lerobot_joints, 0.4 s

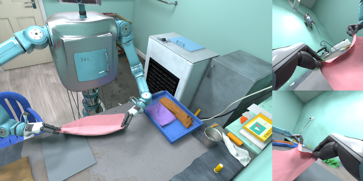R joints 46 73 -100 87 -144 -60 -137, 365 -287 121, 24 79 -57, 62 33 71, 0, tips 13 44 124, 21 50 125, 3 47 125. L joints 20 18 -27 81 105 -41 -75, 489 30 110, 23 -69 -68, -45 55 -71, 0, tips 16 -42 125, 23 -51 126, 3 -43 123. Torso joints 378. Base. Camera 945 -253 814, -62 46 -64, 53 84 9
{"right_j1.pos": 46.1, "right_j2.pos": 72.9, "right_j3.pos": -100.2, "right_j4.pos": 86.8, "right_j5.pos": -144.3, "right_j6.pos": -60.3, "right_j7.pos": -136.7, "right_grip.pos": 0, "right_thumb_x.pos": 13.2, "right_thumb_y.pos": 44.0, "right_thumb_z.pos": 123.9, "right_index_x.pos": 21.2, "right_index_y.pos": 49.6, "right_index_z.pos": 125.4, "right_middle_x.pos": 3.0, "right_middle_y.pos": 47.1, "right_middle_z.pos": 125.0, "left_j1.pos": 19.7, "left_j2.pos": 18.4, "left_j3.pos": -26.8, "left_j4.pos": 81.4, "left_j5.pos": 105.0, "left_j6.pos": -40.5, "left_j7.pos": -74.6, "left_grip.pos": 0, "left_thumb_x.pos": 15.7, "left_thumb_y.pos": -42.0, "left_thumb_z.pos": 124.8, "left_index_x.pos": 23.3, "left_index_y.pos": -50.7, "left_index_z.pos": 125.9, "left_middle_x.pos": 3.4, "left_middle_y.pos": -43.1, "left_middle_z.pos": 123.4, "t1.pos": 377.6, "forward.pos": 0.0, "left.pos": 0.0, "turn_left.pos": 0.0}

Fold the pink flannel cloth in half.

{"right_j1.pos": 47.6, "right_j2.pos": 72.1, "right_j3.pos": -100.8, "right_j4.pos": 85.1, "right_j5.pos": -144.5, "right_j6.pos": -60.6, "right_j7.pos": -135.4, "right_grip.pos": 0, "right_thumb_x.pos": 17.6, "right_thumb_y.pos": 66.7, "right_thumb_z.pos": 113.6, "right_index_x.pos": 19.2, "right_index_y.pos": 32.5, "right_index_z.pos": 117.7, "right_middle_x.pos": 4.8, "right_middle_y.pos": 38.1, "right_middle_z.pos": 120.7, "left_j1.pos": 21.3, "left_j2.pos": 17.6, "left_j3.pos": -27.0, "left_j4.pos": 79.6, "left_j5.pos": 104.9, "left_j6.pos": -40.8, "left_j7.pos": -74.7, "left_grip.pos": 0, "left_thumb_x.pos": 18.2, "left_thumb_y.pos": -66.8, "left_thumb_z.pos": 113.8, "left_index_x.pos": 18.8, "left_index_y.pos": -33.0, "left_index_z.pos": 117.9, "left_middle_x.pos": 4.9, "left_middle_y.pos": -38.4, "left_middle_z.pos": 120.6, "t1.pos": 376.3, "forward.pos": 0.0, "left.pos": 0.0, "turn_left.pos": 0.0}
